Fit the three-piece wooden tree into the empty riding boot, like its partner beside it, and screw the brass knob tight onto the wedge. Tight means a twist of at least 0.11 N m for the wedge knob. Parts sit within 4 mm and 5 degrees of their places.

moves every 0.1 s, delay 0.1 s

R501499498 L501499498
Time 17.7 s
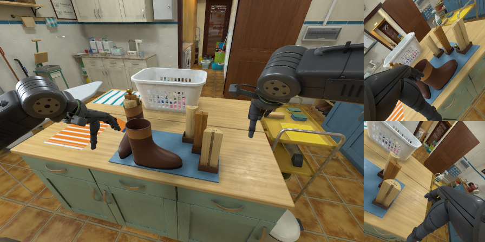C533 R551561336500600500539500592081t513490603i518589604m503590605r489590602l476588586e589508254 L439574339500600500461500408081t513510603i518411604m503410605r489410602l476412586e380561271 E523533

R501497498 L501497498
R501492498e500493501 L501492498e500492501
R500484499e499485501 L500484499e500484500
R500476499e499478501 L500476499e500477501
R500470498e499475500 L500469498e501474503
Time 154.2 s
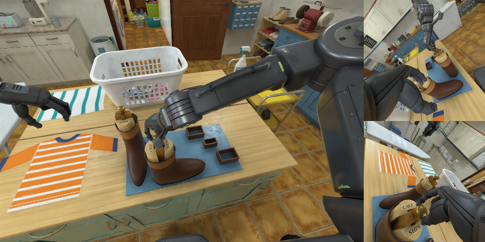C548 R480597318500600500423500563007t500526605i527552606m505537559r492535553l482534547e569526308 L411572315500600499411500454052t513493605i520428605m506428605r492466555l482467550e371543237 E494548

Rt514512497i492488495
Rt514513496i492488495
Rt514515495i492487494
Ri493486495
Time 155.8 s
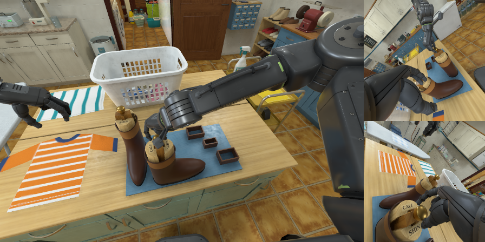C548 R480597318500600500423500563008t497525605i529553605m505537559r492535553l482534547e569526308 L411572315500600499411500454052t513493605i520428605m506428605r492466555l482467550e371543237 E494548

Rt514510499i492488496
hold
Ri492488496
Rt513511497i492488495
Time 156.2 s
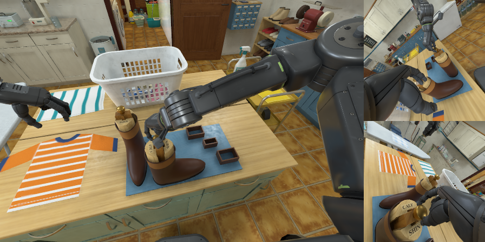C548 R480597318500600500423500563008t501525605i526553605m505537559r492535553l482534547e569526308 L411572315500600499411500454052t513493605i520428605m506428605r492466555l482467550e371543237 E494548

Rt514513496i492488495
Rt514514495i493487494
Rt513516495i493486495
Rt512517495
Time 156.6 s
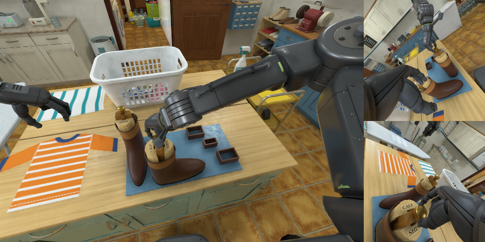C548 R480597318500600500423500563014t507520605i519556605m505537559r492535553l482534547e569527308 L411572315500600499411500454052t513493605i520428605m506428605r492466555l482467550e371543236 E494548

Ri497485496
Rt503500499i497502500
Rt501497499i498504500
Rt500496500i499505500
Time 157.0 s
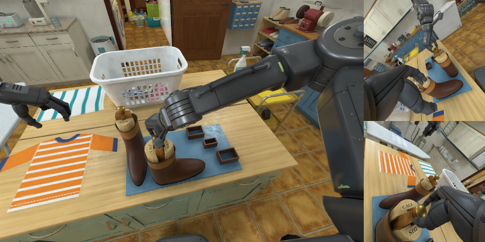C548 R480597318500600500423500563017t515519605i512559606m505537559r492535553l482534547e569527308 L411572315500600499411500454052t513493605i520428605m506428605r492466555l482467550e371543236 E494548

Rt496497500i503503500
Rt489500500i509500500
R502500499t484505500i515496500
Rt484508500i514493500
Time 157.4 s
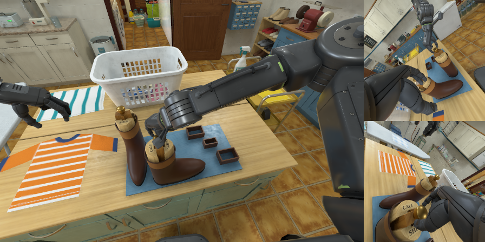C548 R480597318500600500423500563021t508516605i518562606m505537559r492535553l482534547e569526308 L411572315500600499411500454052t513493605i520428605m506428605r492466555l482467550e371543237 E494548

Rt492509500i507492500
Rt503512500i499488498
Rt511516499i493485496
Rt512515498i492485495
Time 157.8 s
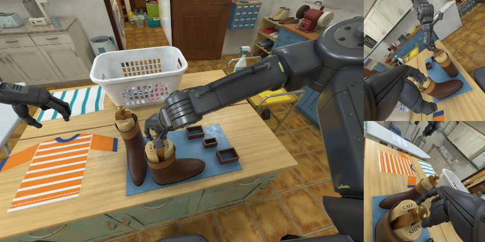C548 R480597318500600500423500563006t498526605i528552605m505537559r492535553l482534547e569527308 L411572315500600499411500454052t513493605i520428605m506428605r492466555l482467550e371543237 E494548

Rt513510499i492488496
Rt513509499
Rt514509498i492488495
Rt514511497i492488495
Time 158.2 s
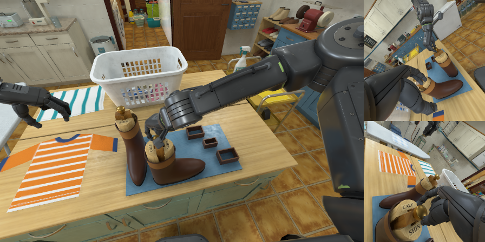C548 R480597318500600500423500563008t501525605i526553606m505537559r492535553l482534547e569527308 L411572315500600499411500454052t513493605i520428605m506428605r492466555l482467550e371543236 E494548

Rt514513496i491488495
Rt514515495i492487495
Rt513516495i494486495
Ri496485495
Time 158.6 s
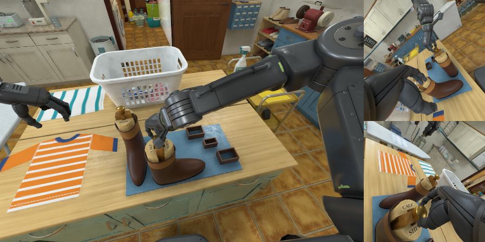C548 R480597318500600500423500563014t509520605i517557606m505537559r492535553l482534547e569527308 L411572315500600499411500454052t513493605i520428605m506428605r492466555l482467550e371543236 E494548

Rt508518494
Rt502498499i498503500
Rt500496499i499506500
Rt498496500i501505500
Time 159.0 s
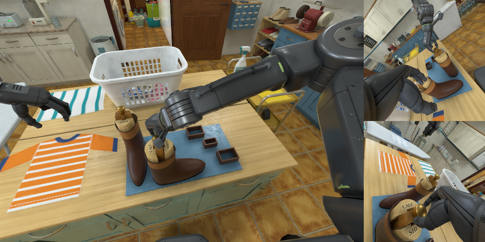C548 R480597318500600500423500563017t515519605i512559605m505537559r492535553l482534547e569527308 L411572315500600499411500454052t513493605i520428605m506428605r492466555l482467550e371543236 E494548

Rt492498500i507502500
Rt485502500i514497500
Rt483507500i516493500
Rt488509500i510492500
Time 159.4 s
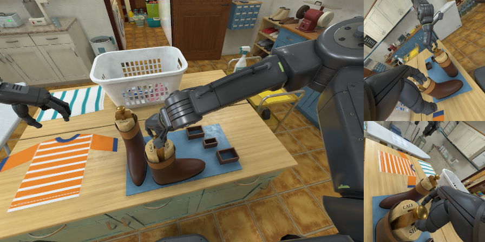C548 R480597318500600500423500563021t507516605i519562606m505537559r492535553l482534547e569527308 L411572315500600499411500454052t513493605i520428605m506428605r492466555l482467550e371543237 E494548

Rt498511500i501490499
Rt508515499i494486497
Rt512516498i491484495
Rt514510499i493488496
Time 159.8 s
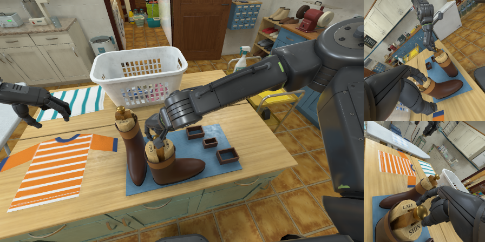C548 R480597318500600500423500563005t498527605i528552605m505537559r492535553l482534547e569527308 L411572315500600499411500454052t513493605i520428605m506428605r492466555l482467550e371543237 E494548

Ri493488496
Rt514510498i492488495
Rt513511497i491488495
Rt514513496
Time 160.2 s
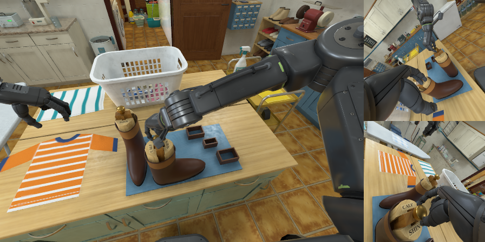C548 R480597318500600500423500563009t502524605i525553606m505537559r492535553l482534547e569527308 L411572315500600499411500454052t513493605i520428605m506428605r492466555l482467550e371543236 E494548

Rt514514496i492487495
Rt513516495
Ri495485495
Rt509518494
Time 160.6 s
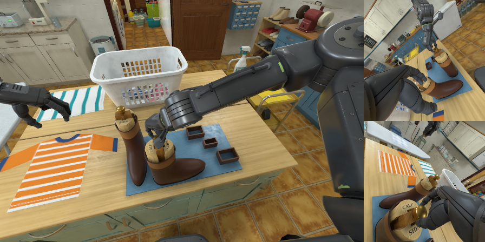C548 R480597318500600500423500563015t511520605i516557606m505537559r492535553l482534547e569527308 L411572315500600499411500454052t513493605i520428605m506428605r492466555l482467550e371543236 E494548

Rt503500500i497502500
Rt501497500i497505500
Rt500496500i498505500
Rt495497499i504503499
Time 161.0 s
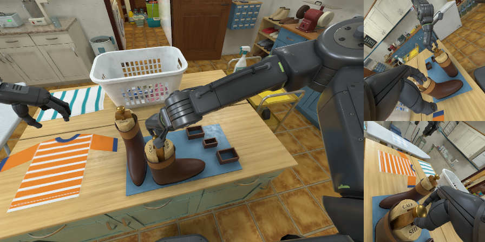C548 R480597318500600500423500563019t514518605i512561606m505537559r492535553l482534547e569527308 L411572315500600499411500454052t513493605i520428605m506428605r492466555l482467550e371543236 E494548

Rt488501499i511499499
Rt483506500i516495500
Rt485508500i513493501
Rt494510500i505491500
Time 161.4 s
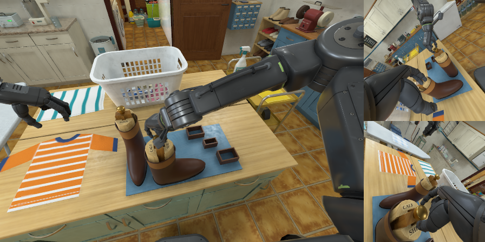C548 R480597318500600500423500563018t500519605i525560605m505537559r492535553l482534547e569527308 L411572315500600499411500454052t513493605i520428605m506428605r492466555l482467550e371543237 E494548

Rt505513500i497487498
Rt512516499i492484496
Rt514510499i492488496
Rt514509499
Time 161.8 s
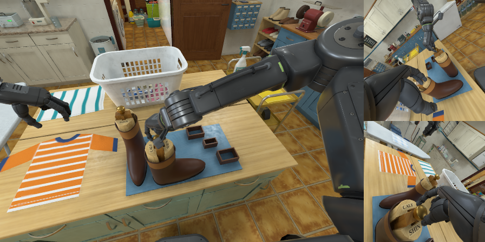C548 R480597318500600500423500563005t499527605i528552606m505537559r492535553l482534547e569527308 L411572315500600499411500454052t513493605i520428605m506428605r492466555l482467550e371543237 E494548

Ri492488495
Rt513512497i493488495
Rt513513496i492488494
Rt514514495
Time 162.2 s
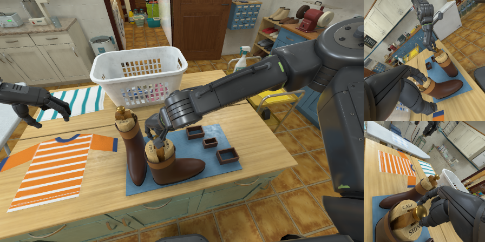C548 R480597318500600500423500563011t503523605i524554606m505537559r492535553l482534547e569527308 L411572315500600499411500454052t513493605i520428605m506428605r492466555l482467550e371543236 E494548

Rt513516495i493486495
Ri495485495
Rt509518495
Rt503500499i497501500
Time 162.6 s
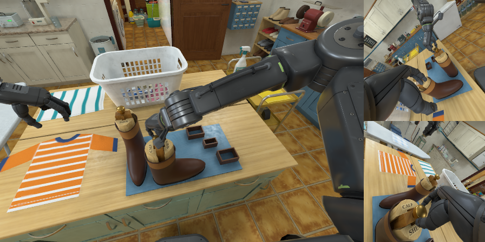C548 R480597318500600500423500563015t513520605i514557605m505537559r492535553l482534547e569527308 L411572315500600499411500454052t513493605i520428605m506428605r492466555l482467550e371543236 E494548

Rt501498499i498504500
Rt501496499i499505500
Rt498497500i502504500
R501500499t491499500i508501500
